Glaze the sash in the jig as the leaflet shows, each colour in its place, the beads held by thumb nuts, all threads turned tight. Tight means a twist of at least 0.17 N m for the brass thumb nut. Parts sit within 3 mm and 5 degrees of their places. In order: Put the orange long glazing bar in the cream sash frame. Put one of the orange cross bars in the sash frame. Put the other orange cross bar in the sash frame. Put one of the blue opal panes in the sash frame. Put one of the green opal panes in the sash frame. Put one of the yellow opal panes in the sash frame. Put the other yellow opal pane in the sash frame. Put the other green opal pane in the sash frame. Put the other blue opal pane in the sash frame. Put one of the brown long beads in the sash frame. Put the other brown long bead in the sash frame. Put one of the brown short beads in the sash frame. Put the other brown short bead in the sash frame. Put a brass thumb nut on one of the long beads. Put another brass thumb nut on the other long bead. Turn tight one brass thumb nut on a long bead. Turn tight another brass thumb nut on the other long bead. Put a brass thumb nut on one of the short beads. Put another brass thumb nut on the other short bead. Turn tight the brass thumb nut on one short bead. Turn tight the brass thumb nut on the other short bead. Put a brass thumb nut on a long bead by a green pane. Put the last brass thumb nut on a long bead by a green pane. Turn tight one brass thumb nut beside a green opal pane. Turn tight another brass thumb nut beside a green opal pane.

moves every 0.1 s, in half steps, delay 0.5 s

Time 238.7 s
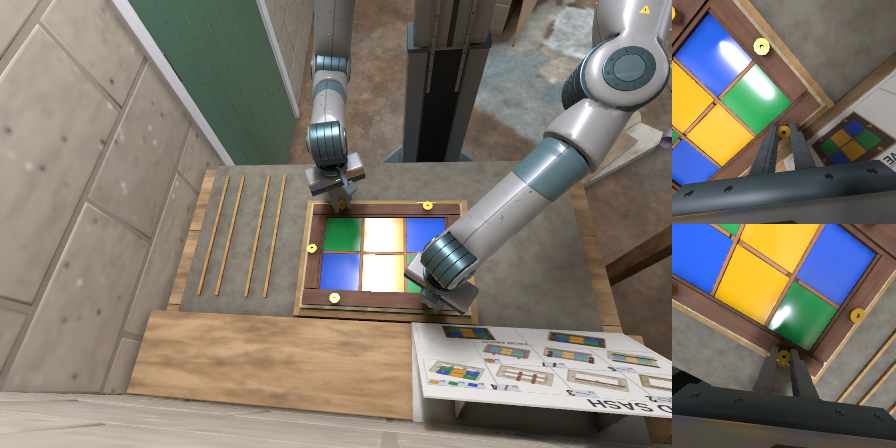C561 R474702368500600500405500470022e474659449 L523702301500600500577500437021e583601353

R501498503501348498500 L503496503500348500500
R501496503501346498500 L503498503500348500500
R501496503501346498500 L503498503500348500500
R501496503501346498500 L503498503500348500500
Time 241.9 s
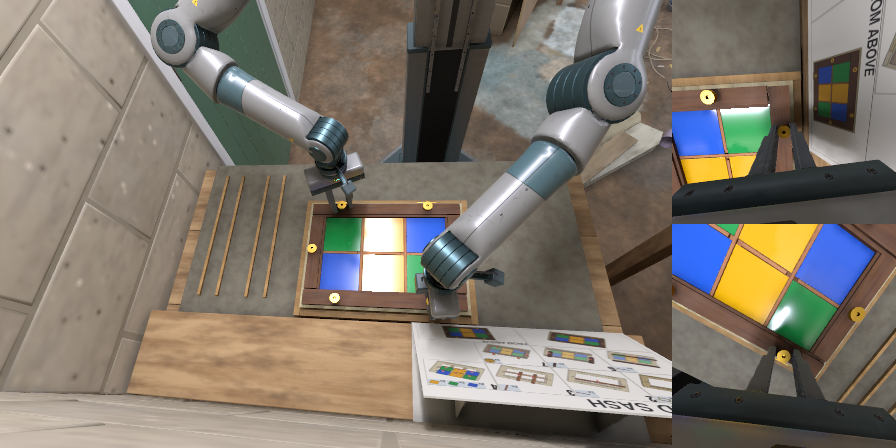C561 R474702368500600500408500461031e409602412 L523702301500600500490500401022e583609358

R501500503500652500500 L502498505500652500500
R503500503500652500500 L502498505500652500500
R503500503500652500500 L502498505500654500500
R504498501500652500500 L502498505502654501500
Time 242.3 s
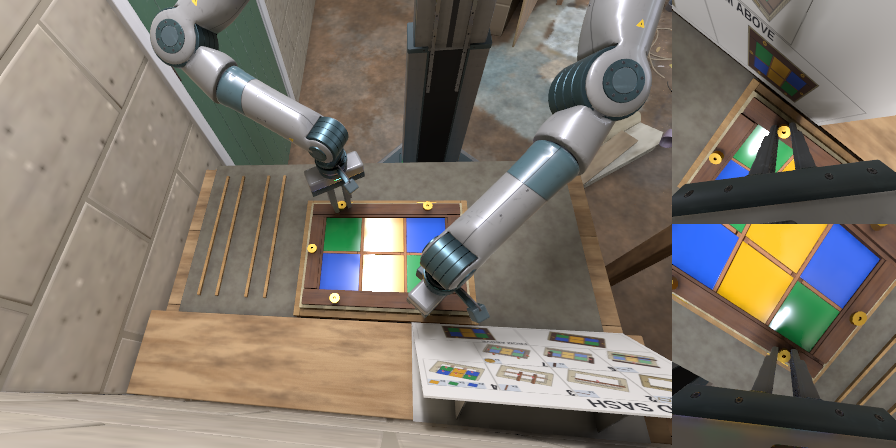C561 R474702368500600500403500475022e410603413 L523702301500600500419500442022e582607357

R504498501500652500500 L503498503502652501500
R504498501500652500500 L503498503502652501500
R504498501498652499500 L503498503500652500500
R504498501500652500500 L503498503500652500500
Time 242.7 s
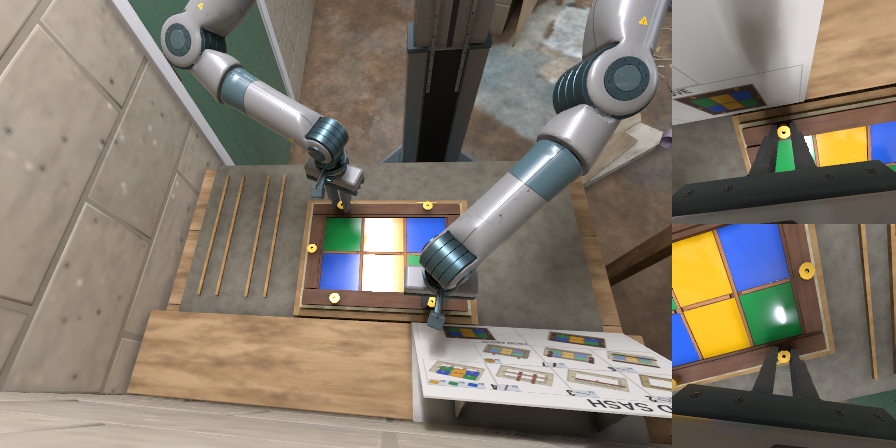C561 R474702368500600500417500556021e411609418 L523702301500600500403500523021e583605355

R504498501500652500500 L503498503500652500500
R504498501500654500500 L503498503500652500500
R504498501500654500500 L503498503500652500500
R504498500500652500500e529546530 L503498503500654500500
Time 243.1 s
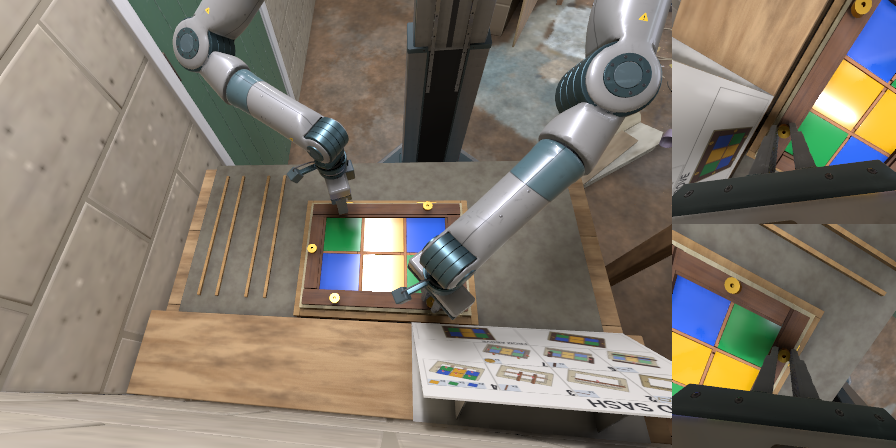C561 R474702368500600500488500599021e413615423 L523702301500600500454500589021e583604355

R503498499500652500500 L503498503500654500500
R503498499500652500500 L503498503500652500500
R503498499498652499500 L503498503500652500500
R503498499497652501500 L503498503500652500500
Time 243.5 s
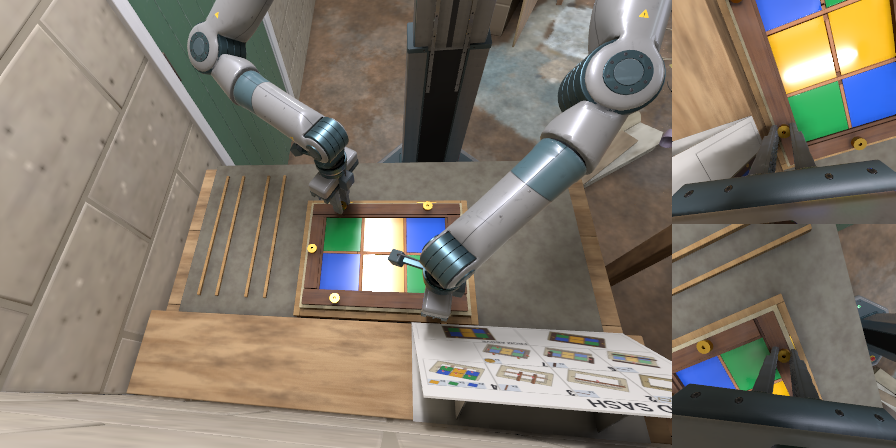C561 R474702368500600500567500574021e416622429 L523702301500600500537500593021e583602354

R503498499497652501500 L501498503500652500500
R503498499500654500500 L501498503500632500500
R503498499500656500500 L501498503500586500500
R503498499498658499500 L501498503500544500500
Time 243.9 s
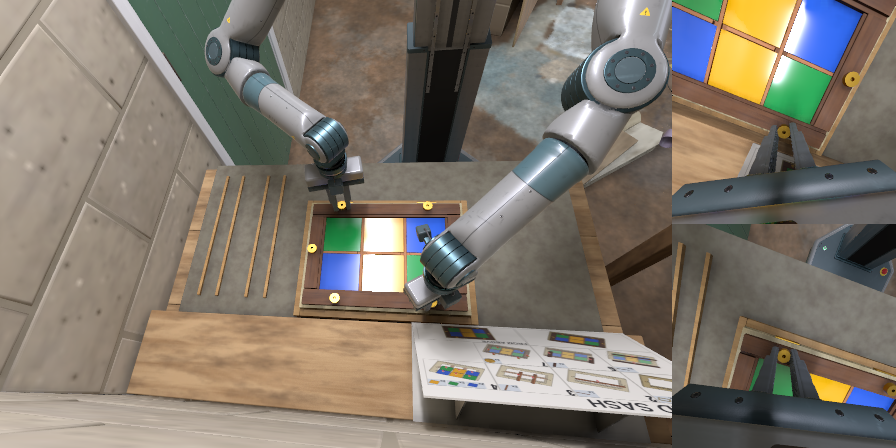C561 R474702368500600501600500498021e421629434 L523702301500600500594500533021e583601353

R503498499497660501500e601564534
R502498501499660502500
R502498501500660500500
R502498501500660500500e630554517
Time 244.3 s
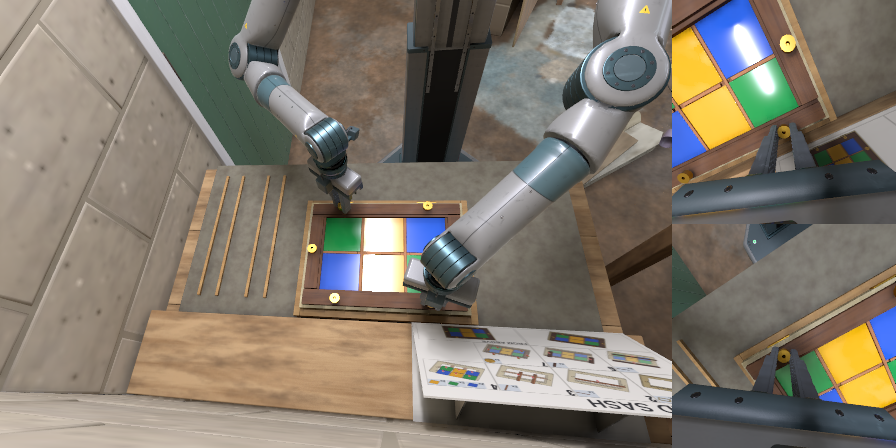C561 R474702368500600500564500423021e431639441 L523702301500600500588500453021e583600353

R502498501500660500500
R502498501500638500500e621536503
R502498501500592500500
hold
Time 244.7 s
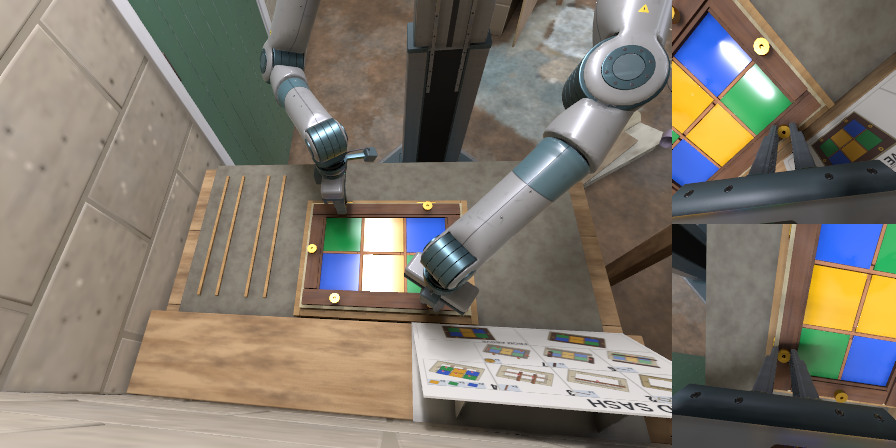C561 R474702368500600500481500402021e446649447 L523702301500600500577500436021e583600353

hold
hold
hold
R502498501500452500510 L501496503500452500510
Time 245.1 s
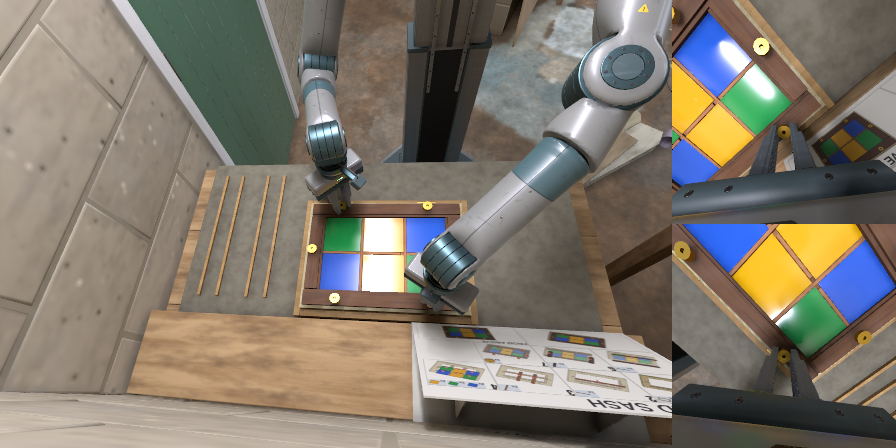C561 R474702368500600500412500452021e467658449 L523702301500600500577500436021e582600353

R502498501500404500509e412476495 L501496503500404500509
R501498503499366502500 L503496503500366500500e495512507
R500498504500354500500 L503498503500352500500
R502498505501350498500 L505498504500350500500
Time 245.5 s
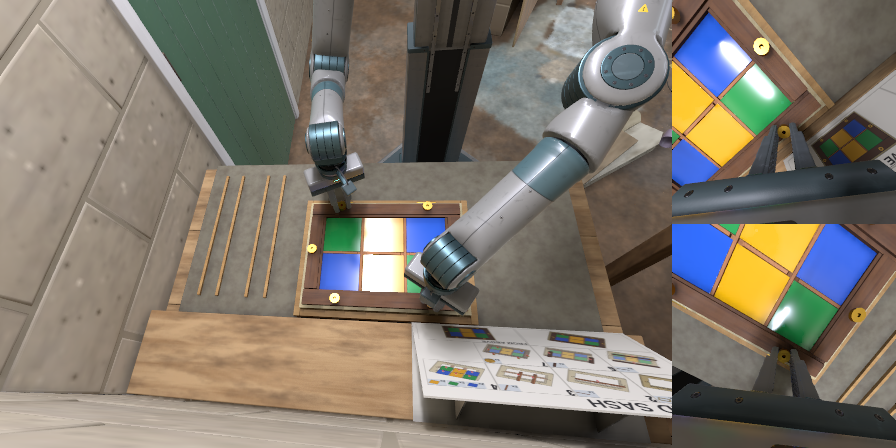C561 R474702368500600500405500470021e472659449 L523702301500600500577500437021e582600353

R503498503501348498500e381442470 L505498504500348500500
R503498503501346498500 L504498501500348500500
R501498503501346498500 L504498501500348500500
R501498503501346498500 L501496503500348500500
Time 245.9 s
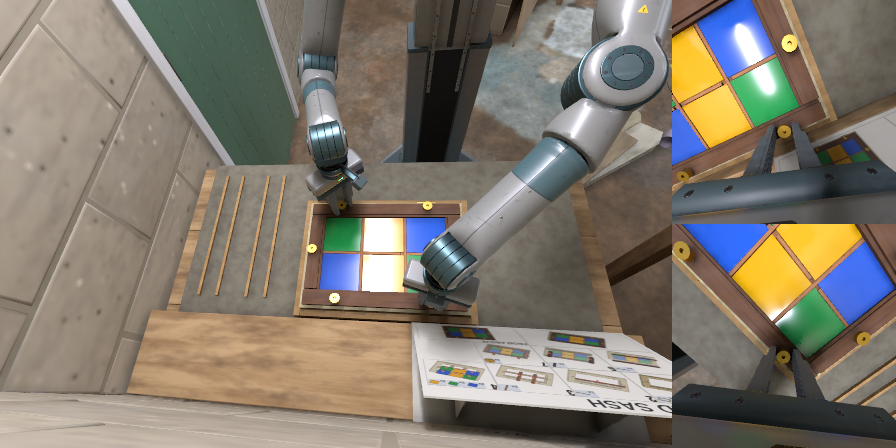C561 R474702367499600500424499435030e462656449 L523702301500600500596500472030e582601353

R501496503501348498500 L503496503500348500500
R503496503503348499500 L503496503500348500500
R503498503502348501500 L503498503500346500500
R501498503500348500500 L503498503500346500500
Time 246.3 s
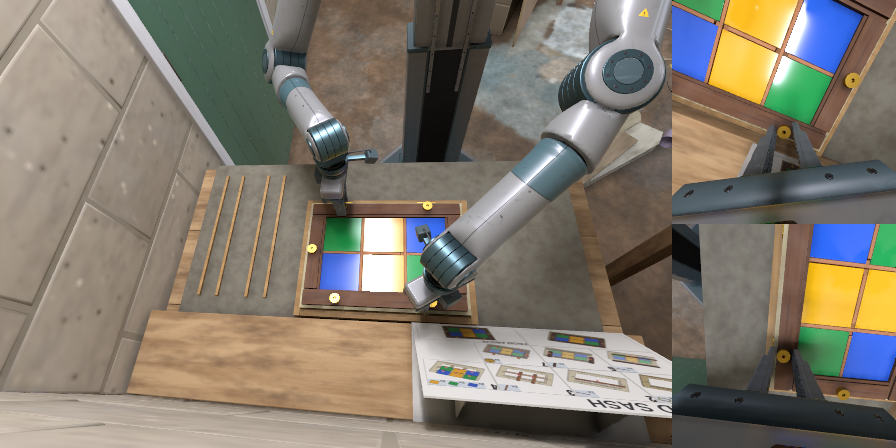C561 R474702368499600500498500400030e443647446 L523702301500600500585500553030e583602354

R501498503500348500500 L503498503500348500500
R500498504501348498500 L503496503500348500500
R501498503503348499500 L503498503498348499500
R501498503502348501500 L503498503498348499500
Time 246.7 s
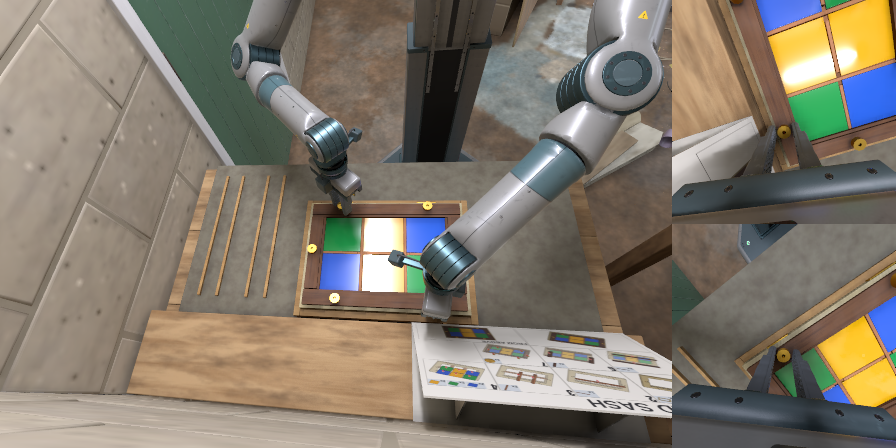C561 R474702368500600500574500433030e429637440 L523702301500600500516500599030e583603354

R501496503500348500500 L503498503500348500500
R501496503500348500500 L503496503500348500500
R501496503500348500500 L503496503500346500500
R501498503500348500500 L503496503500348500500e488514510
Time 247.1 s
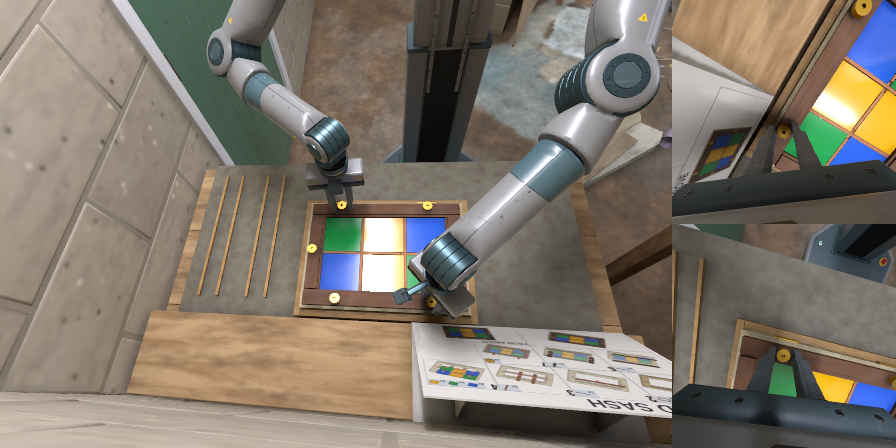C561 R474702368500600499599500512030e421628433 L523702301500600500436499576030e583604355

R502498501500348500500 L503498503500348500500
R501498503500348500500 L503498503500348500500
R502498501500348500500 L503498503500348500500
R502498501500348500500 L501496503500348500500
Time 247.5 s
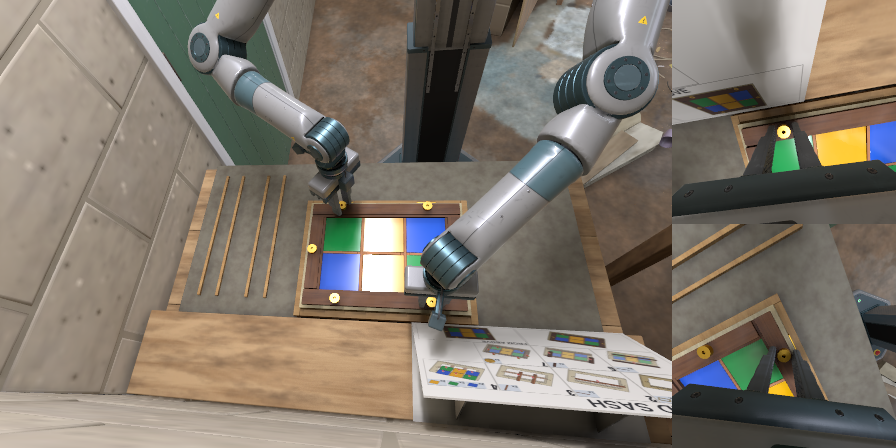C561 R474702368500600500556500583030e415620427 L523702301500600500400500502030e583605355

R502498501502348501500 L503498503500348500500
R501496503502348501500 L503496503500350500500
R501496503500348500500 L503498503501414498500
R501496503500348500500 L503496503500508500470
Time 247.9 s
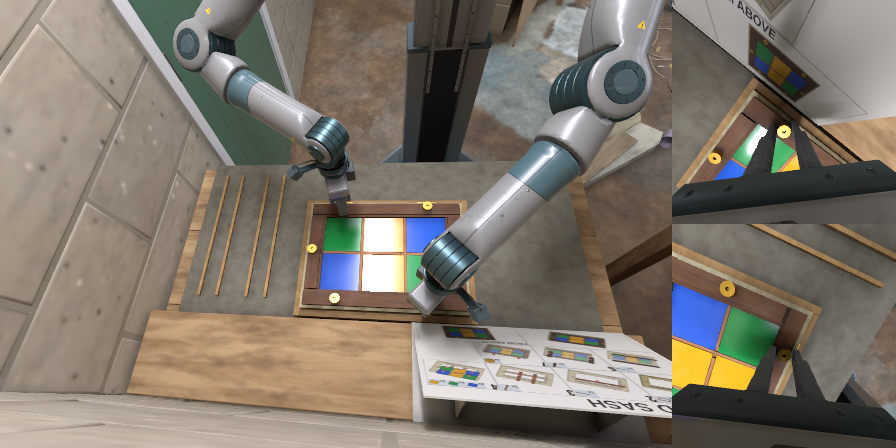C561 R474702368500600500474500597030e412613422 L523702301500600500433500426030e583608357

R501498503500348500500 L501496503500590500500
R501498503500348500500 L503496503500632500500
R502498501500400500500 L503496503498648499500
R502498501500490500500 L503496503500652500500
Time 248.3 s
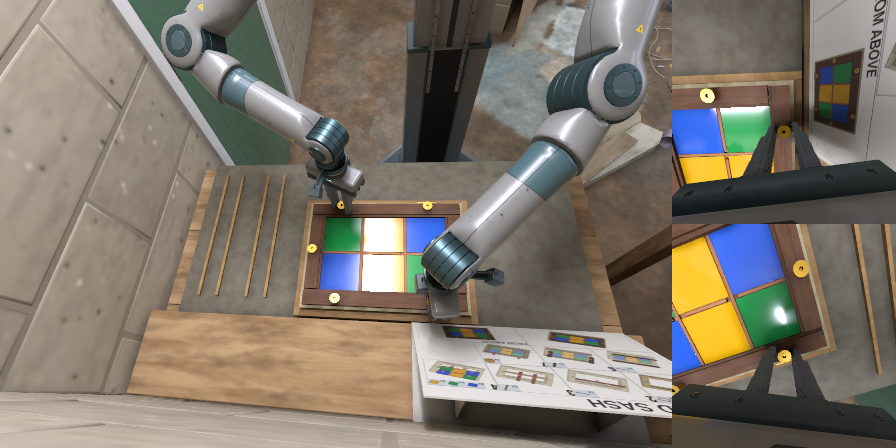C561 R474703368500600500415500553030e411608417 L523702301499600500502500400030e583609358

R503498503500576500470 L503496503499652502500
R503498503500626500500 L503496503499652502500
R501498503500646500500 L503496503499652502500
R501498503500652500500 L503496503499652502500
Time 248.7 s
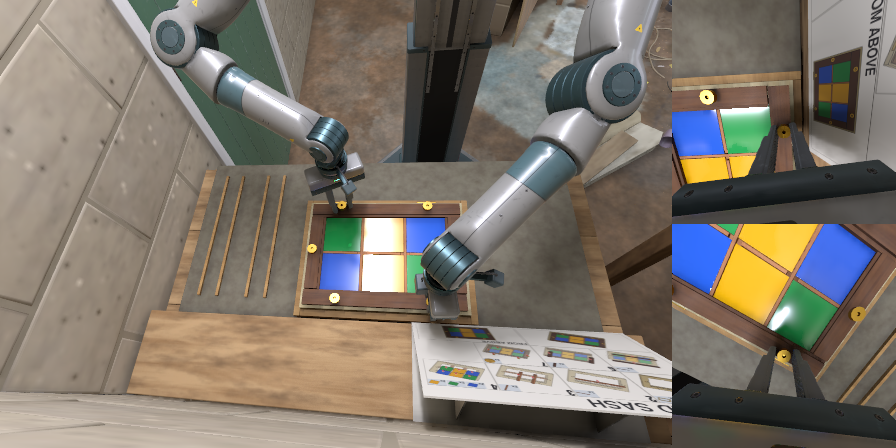C561 R474702368500600500408500461030e410602412 L523702301500600500490500401022e582608358

R503498503500652500500 L503496503499652502500
R503498503500652500500 L501496503499652502500
R503498503500652500500 L501496503499652502500
R504498501500652500500 L501496503499654502500
